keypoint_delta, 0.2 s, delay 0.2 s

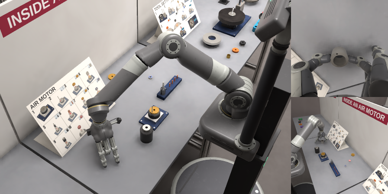R -193 1284 939, 0 100 0, 44 0 -90, 44, tips 0 -35 158, 30 103 173, 0 32 160, -30 97 176. Base. Camera 1311, 1 71 70, 100 -1 0

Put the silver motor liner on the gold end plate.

R502485502515500489487500510t500511496i500499500m500482492r500498500 B500500500
